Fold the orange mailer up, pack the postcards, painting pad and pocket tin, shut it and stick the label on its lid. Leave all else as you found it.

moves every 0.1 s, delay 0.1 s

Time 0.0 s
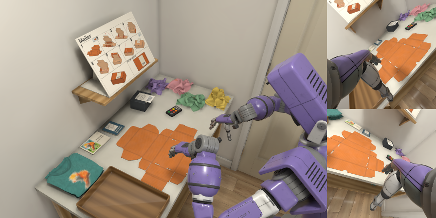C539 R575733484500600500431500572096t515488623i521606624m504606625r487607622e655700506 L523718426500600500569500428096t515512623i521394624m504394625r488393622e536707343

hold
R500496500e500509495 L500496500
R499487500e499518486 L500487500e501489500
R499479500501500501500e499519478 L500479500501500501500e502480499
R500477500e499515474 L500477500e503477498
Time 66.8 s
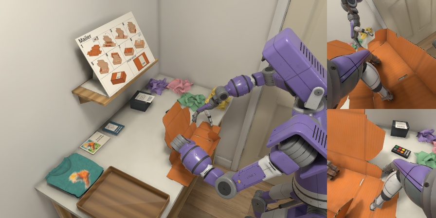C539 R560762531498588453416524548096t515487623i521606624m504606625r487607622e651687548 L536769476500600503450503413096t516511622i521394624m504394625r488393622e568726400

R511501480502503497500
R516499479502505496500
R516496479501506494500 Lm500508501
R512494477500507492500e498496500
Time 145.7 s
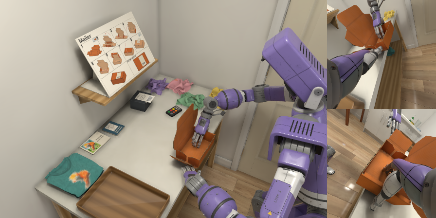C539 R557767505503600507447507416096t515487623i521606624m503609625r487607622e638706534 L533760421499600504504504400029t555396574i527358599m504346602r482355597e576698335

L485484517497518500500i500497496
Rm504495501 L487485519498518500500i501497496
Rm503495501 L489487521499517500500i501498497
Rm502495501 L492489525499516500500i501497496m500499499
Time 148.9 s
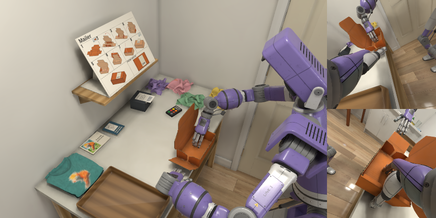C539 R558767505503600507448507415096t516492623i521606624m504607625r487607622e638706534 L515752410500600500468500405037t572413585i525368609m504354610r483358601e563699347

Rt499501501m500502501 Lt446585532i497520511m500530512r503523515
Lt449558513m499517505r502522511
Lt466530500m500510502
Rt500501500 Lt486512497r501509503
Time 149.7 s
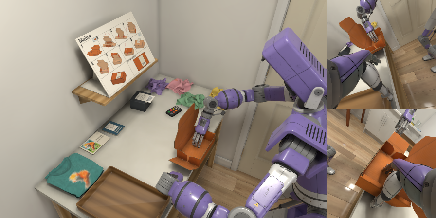C539 R558767505503600507448507415096t515492624i521606624m504606626r487607622e638706534 L515752410500600500468500405096t515512623i521395625m504394626r488393621e563699347

Rt501501500m499502500 L499499505504500499500t500489502i500507501m500507500r500507500
L499498511508500497500t500484501i500511500m500512500r500512500
L499497515511501496500t500487500i500507499m500512500r500512500
Rm500502500 L498496517512501496500t500490500i500504498m500512500r500512500
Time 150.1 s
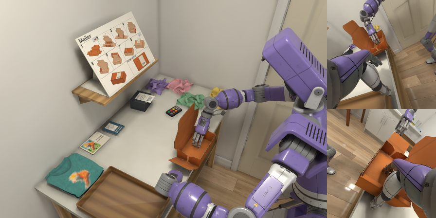C539 R558767505503600507448507415096t516492623i521606624m504606625r487607622e638706534 L515751414503600507468508406079t515498625i521407627m504403625r488403622e563701348

L499496518512501496500t500494500i500507499m500512500r500512500
L499497517512500496500t500493500i500511500m500511500r500511500
L499497517512500496500i500505500m500505500r500505500
L499497517512501496500i500505500m500503500r500503500
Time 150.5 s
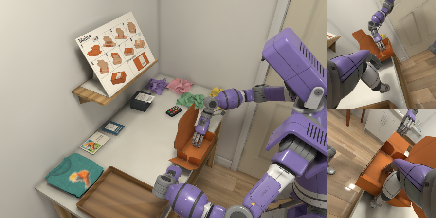C539 R558767505503600507447507415096t516492623i521606624m504607625r487607622e638706534 L515750421508597525468526409057t515489624i521417625m504418625r488417622e563705353

L499498517511501496500t500495500i500503500
L499500515511500496500t500501500i500501500m500501500
L500506511511500496500t500501500i500501500
L501513507511500496500t500501500
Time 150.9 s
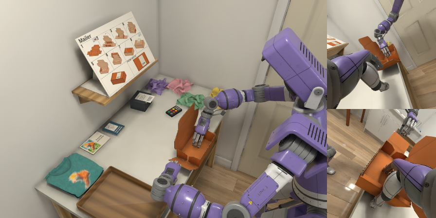C539 R558767505503600507447507415096t516492623i521606624m504607625r487607622e638706534 L515749429514590540469543415053t515486624i521419625m504419625r488419622e562710359

Rt499500500 L501518505510500496500
L501520503509500497500
L500521502509500497500
L501521502509500496500
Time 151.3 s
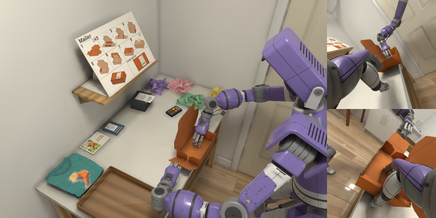C539 R558767505503600507447507415096t515492623i521606624m504607625r487607622e638706534 L516756431519583553472556422053t515487624i521420625m504419625r488419622e563715365

L501515502507500497500
L500507501
hold
Rm499502501
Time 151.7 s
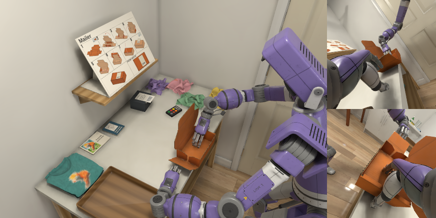C539 R558767505503600507447507415096t515492623i521606624m504607625r487607622e638706534 L516760432522577560474563427053t515487624i521420625m504419625r488419622e563717371

Rt501500500
L500501500
Rm499502500
hold
L502499504
L508497515499502501500
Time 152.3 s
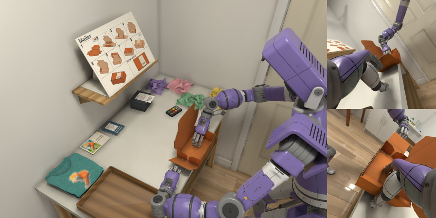C539 R558767505503600507448507415096t516492623i521606624m504606625r487607622e638706534 L516760432522578559474563427053t515487624i521420625m504419625r488419622e563717371

L514494525497503501500e506504495
L516492529496503501500e505503495
Rt499500500 L516489529495504502500e503501497
L516486529493505503500m500501500e499498500
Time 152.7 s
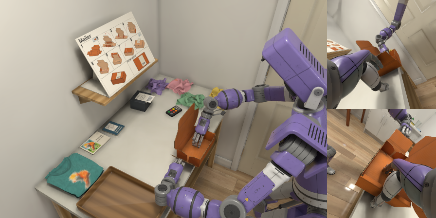C539 R558767505503600507448507415096t516492623i521606624m504606625r487607622e638706534 L522758442522581555470559425053t515487624i521420625m504419625r488419622e565718369

L514483528491505504500e496496502
L514482527493505504500
L515484528495505502500
Rm500502501 L514487526496503502500m500497500
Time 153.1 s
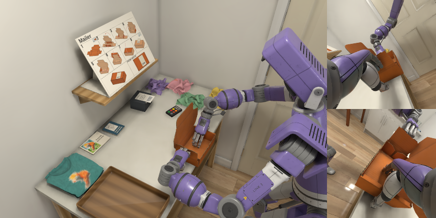C539 R558767505503600507448507415096t515492623i521606624m503606625r487607622e638706534 L528751452522587544461549422052t515487624i521420625m504422625r488419622e563717370

L513492522497502502500
L512498519498501501500
Rm500501500 L511503518498501501500m500498500
Rt501500500 L510509518497500501500i501496500m500498500
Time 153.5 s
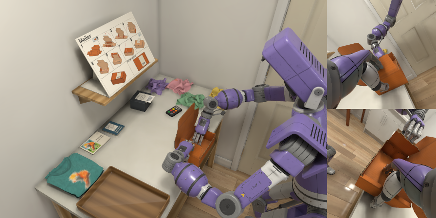C539 R558767505503600507447507415096t515492623i521606624m504606626r487607622e638706534 L534748461521589540458545421050t515487624i521424625m504420625r488419622e562718373

L508513516496501502500
L505517511494503504500i501494501
Rm501501501 L503517508493503504500i500495501m500501500
L501511504495502503500
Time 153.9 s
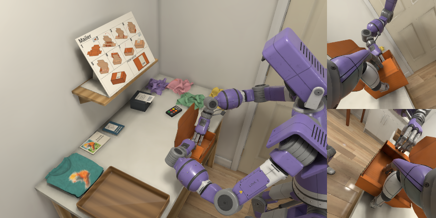C539 R558767505503600507447507415096t516492623i521606624m504607625r487607622e638706534 L537754467518593533454537419053t515487624i522419626m504419625r488419622e562719378

L500504501i500501500
Lm500500501
Li500502500
Rt499500500m500501500
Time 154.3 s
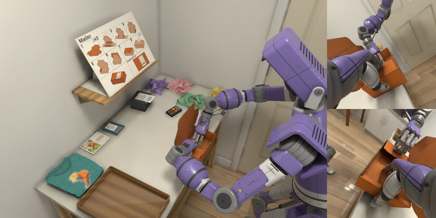C539 R557767505503600507447507415096t516492623i521606624m504606625r487607622e638706534 L537756467517594530453534419053t515487624i521419626m504420625r488419622e561719379

hold
hold
L500505503496500502500t500497500i500503500m500503500r500503500
L500508505491500504500t500495500i500506500m500505500r500505500
L501508506489500506500t500495500m500505500r500505500
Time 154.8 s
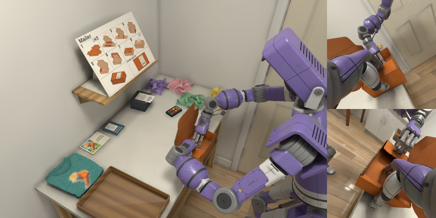C539 R558767505503600507447507415096t515492623i521606624m504607625r487607622e638706534 L537756467516595528453532418051t515486624i521420626m504420625r488420622e561719380

L500507504489500507500t500496500i500506500m500499500r500505500
L500509502489500506500t500496500i500507500r500505500
L500510501490500505500t500496500i500501500r500505500
L500510500491500505500t500496500r500505500
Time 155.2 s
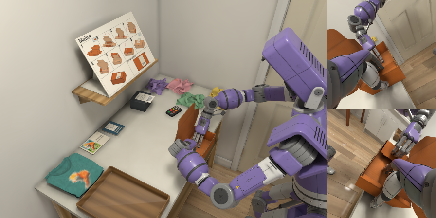C539 R558767505503600507447507415096t515492623i521606624m504607625r487607622e638706534 L537759468507599513451515414041t515481624i521427626m504422625r488426622e559717383

L499509500492501505500t500496500r500505500
L499509499493501505500t500496500r499500500
Rt501500500 L499508499493500504500t500496500r500499500
Rm501500501 L499506499t500496500
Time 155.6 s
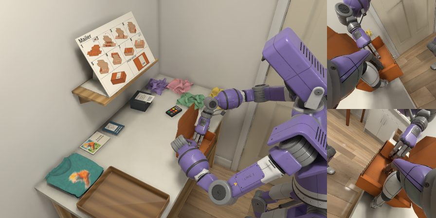C539 R558767505503600507447507415096t515492623i521606624m504607625r487607622e638706534 L537763468500600502449502414037t515476625i521427626m504421625r488430622e558716385

L498504499498500501500t500496500
Lt499496500
L499501499t499496500
L499501499t500501500i500502500
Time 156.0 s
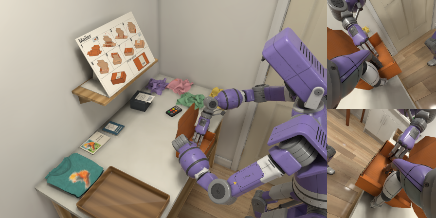C539 R557767505503600507447507415096t516492623i521606624m504607625r487607622e638706534 L536764468498600497449497414033t515471625i521426626m504421625r488428622e557716386

Rt499500500 L499501498t501490496i499509498m500504499r500502500
L498501498500499499500t502478491i499516496m500507498r500504499
Lt503471488i499519495m500509498r500505499
L499500500501500499500
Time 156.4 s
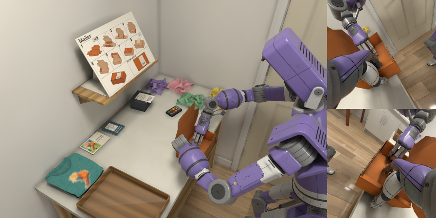C539 R557767505503600507447507415096t516492623i521606624m504607625r487607622e638706534 L536765467498600497450497414024t515466623i521430625m504425624r488430621e557716385

L499500500i500517495m500504499r500504499
L499500500501500500500t503474489i500518495m500504499r500504499
L499500500501500500500
L499500499501500499500
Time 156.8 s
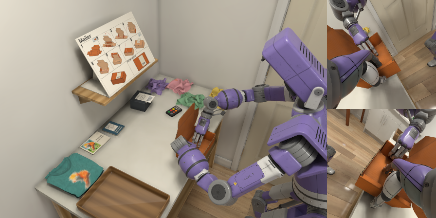C539 R557767505503600507447507415096t515492623i521606624m504606625r487607622e638706534 L535765466499600499450498414019t515464623i522432625m504430623r488431621e557716385

L499500500501500499500r500504499
L500500501t503475489i499517495m500504500
Rm500501501 Lr500503500
Li499515495r500503500
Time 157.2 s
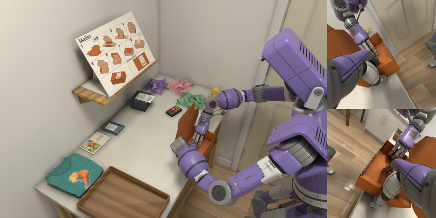C539 R557767505503600507447507415096t515492623i521606624m504606625r487607622e638706534 L535765466500600500450500414011t516461622i522436624m504433623r488434620e558716384

Lt502477489i499514495m500502499
Rm500501500 Lt502477490m500502500r500502500
Lm500502500r500502500
L501499502501500499500t502477489
Rm500502500 L500499501502500499500r500502500
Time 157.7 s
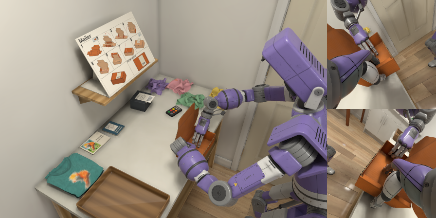C539 R558767505503600507447507415096t515492623i521606624m504606625r487607622e638706534 L535765465500600499450499413005t516458622i522440624m504437623r488437621e558716384

L500501501501500500500i499514495r500503499
L500503501498500501500t502476489i499515495m500503499
L501505502496500502500t502477489
L501507502496500502500
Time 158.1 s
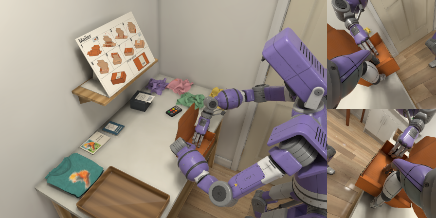C539 R558767505503600507447507415096t515492623i521606624m504606625r487607622e638706534 L535765465500600500450500413005t516457622i522439624m504437623r487437621e558716384

Rt501500500 L501509502495500503500
L501511502495501503500
L501511501t503475487
L501511501498500500500
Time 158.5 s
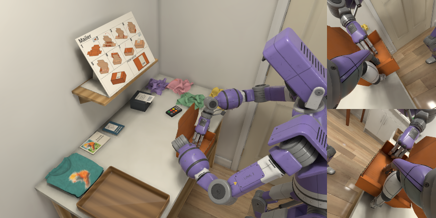C539 R558767505503600507447507415096t516492623i521606624m504606625r487607622e638706534 L535765466495600494450493414004t516458622i522440624m504438623r487437620e557715386

hold
hold
hold
Rm501502501
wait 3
Rm502502500
hold
Rt500500499
hold
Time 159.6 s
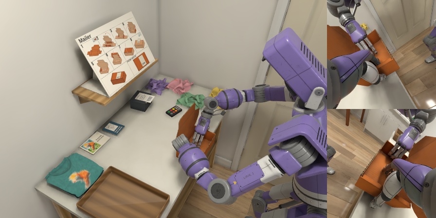C539 R558767505503600507447507415096t516492623i521606624m504606626r487607622e638706534 L535765466495600493450492414004t516458622i522440624m504438623r487438620e557715386

Rt499501500
Rm501503500
hold
hold
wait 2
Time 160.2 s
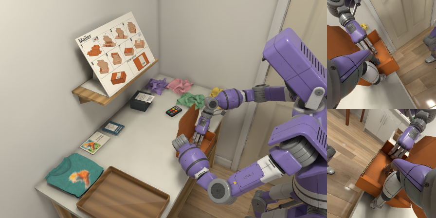C539 R558767505503600507447508416096t515492623i521606624m504606625r487607622e638706534 L535765466495600493450492414004t516458622i522440624m504438623r487438620e557715386

Rt501501500
hold
hold
hold
hold
hold
hold
hold
hold
hold
Rt501501501m502503500
hold
hold
Rt501501500
hold
hold
Rm501502500
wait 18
R500503500m501503500 L500505500500500500500
R500497501 L500501500
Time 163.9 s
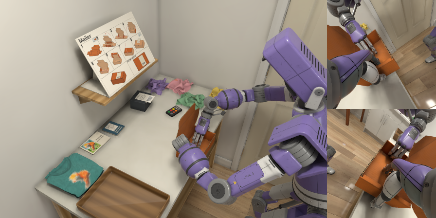C539 R558767505503600507447508416096t516492623i521606624m504606625r487607622e638706534 L535765466495600493450492414004t516458622i522440624m504438623r487438620e557715386

R501479501 L500500501
R501460501m500499500
R504453501501501499500t499498501m499498500
R507455503500503500500t499497500m499498500 L499501500
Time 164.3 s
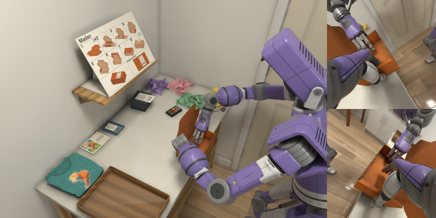C539 R558759505504600508447509415096t516492623i521606624m505609625r487607622e638703537 L535765466495600494450492414005t516457622i522439625m504437623r487437621e557715386

R512464510500508500500t499496500 L497501501
R519478518499513500500m500499500e527487516 L495501503
R522485522499516501500 L494501504500499500500
R524487524499518501500 L493501504
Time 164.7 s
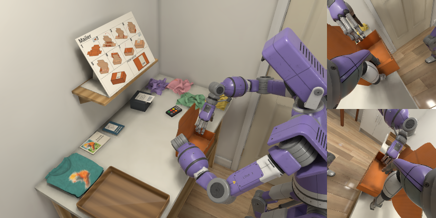C539 R563743509504600508438509422096t515488623i521606624m504607625r487607622e645696543 L534765466495600494450492414005t516457622i522439625m504437623r487437621e556715387

R524488523499518500500 L493501504
R524488524499518501500 L492501504
R524488524500518501500 L493501504500499501500
R525488524499518501500 L493501504
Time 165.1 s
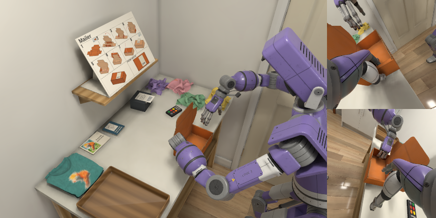C539 R573738519504600506420507440096t515487623i521606624m504606625r487607622e660692548 L531765468496600494451492413005t516457622i522439625m504437623r487437621e556714390

R524487524499518501500 L493501504
R524488524499518501500 L492501504500499500500
R524488524500517501500 L493501504
R524488523500517500500 L493501504
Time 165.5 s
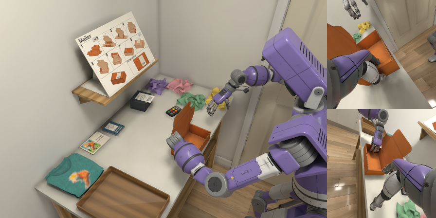C539 R583732529503600504407504463096t515487623i521606624m504606625r487607622e676686550 L528765470495600494452492413005t516457622i522439625m504437623r487437621e555713392

R524487524499518501500 L493501504
R524488524499518501500 L492501504499499500500t503476488i498516494
R525487524500518501500 L492501504
R524487523500518501500 L492501504500499501500
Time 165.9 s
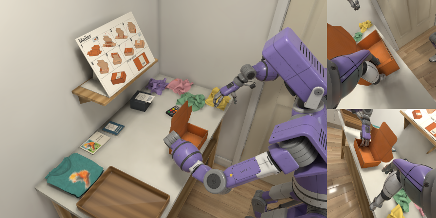C539 R593727539503600502401503488096t515487623i521606624m504606625r487607622e690677549 L525765471496600494452492413005t516457622i521439625m504437623r487437621e554712395

R524487524499518501500 L493501504
R524488524499518501500 L493501504500499500500
R524487524500518501500 L493501505
R522488522500517501500 L493501504
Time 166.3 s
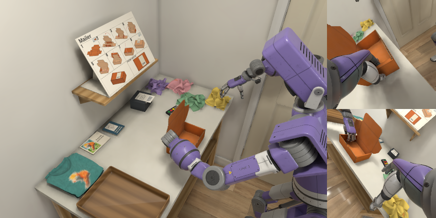C539 R604721549501600501401501515096t515487623i521606624m504606625r487607622e701666545 L521765473496600494453492412005t516457622i520439625m504437623r487437621e553711399

R515492514500511500500 L495501503500499501500
hold
R500500501
hold
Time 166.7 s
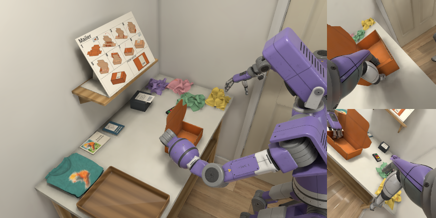C539 R610717555501600501405500531096t515487623i521606624m504606625r487607622e707659542 L520765474496600494454492412005t516457622i520439625m504437623r487437621e553710401

B501500500
B509500500
B524501500
L498501501 B540502500
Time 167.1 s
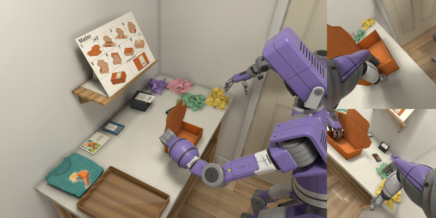C539 R609717555501600501405500530096t515487623i521606624m504606625r487607622e706660543 L519765475495600494454492412005t515457622i520439625m504437623r487437621e552710401

B549503501
B551503501
B542502500
B528501500
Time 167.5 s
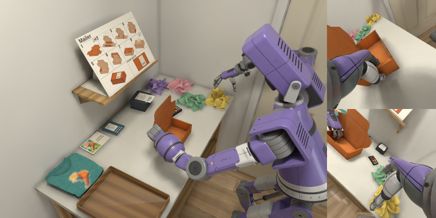C539 R592718565501600501405501530096t515487623i521606624m504606625r487607622e689660552 L502765484496600494454492412005t515457622i520439625m504437623r487437621e536710410

R503499499
R503499499500500501500
hold
hold
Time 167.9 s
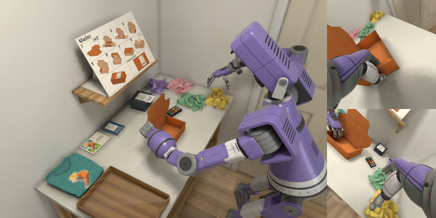C539 R586718568501600501405501530096t515487623i521606624m504606625r487607622e683660556 L496765488496600494454492411005t515457622i520439625m504437623r487437621e529710414

hold
hold
hold
L500500500t503479490i500515494
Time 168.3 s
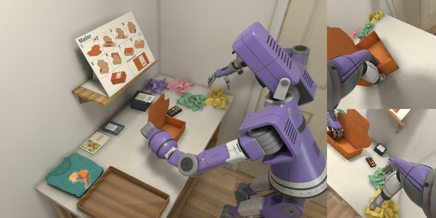C539 R586718568500600501405500530096t515487623i521606624m504606625r487607622e684659556 L496765487495600494454492411005t516457622i520439625m504437623r487437621e530710414

Lt501490496i500507498m500501499r500501500
L500500500t500501500i499500500m500499500r500499500
Li499499500
Lt500501500i500498500m500498500r500498500
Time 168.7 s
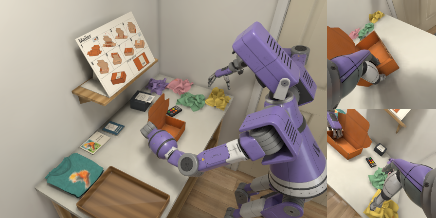C539 R586718568500600501405500530096t515487623i521606624m504606625r487607622e683659556 L496765487495600494454492411007t516459623i520438625m504437623r487437621e530710414

Lt500501500i500498500m500497500r500497500
Lt500503500i500496500m500496500r500496500
Lt500517501i500489500m500489501r500490500
Lt500518501i501489500m500489502r500490501
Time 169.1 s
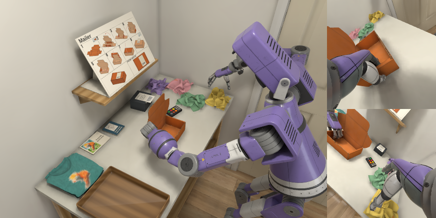C539 R586718568500600501405500530096t515487623i521606624m504606625r487607622e683660556 L496765487495600494454492411012t515461623i520435625m504433623r487434621e530710414

Lt500515501i501494500r500494501
Lm500499501r500499500
Li500501500m500502500
Lm500503500
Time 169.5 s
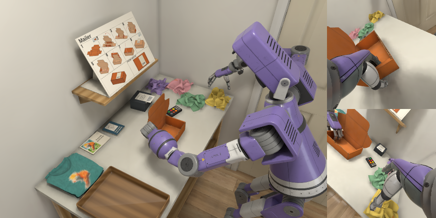C539 R586718568500600501405500530096t515487623i521606624m504606625r487607622e683660556 L496765487495600494454492411040t515479624i521425625m504423625r487425622e530710414

Lt500501500
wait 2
L500499500
L500484501
L501463502
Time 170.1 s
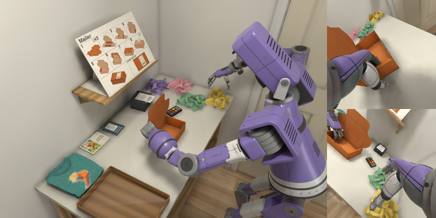C539 R586718568500600501405500530096t515487623i521606624m504606625r487607622e683660556 L496765487495600494454492411040t515480624i521426625m504426625r487425621e530710414

L501451501500499500500
L501453497500498499500
L501462488501493499500
L500476477501487500500
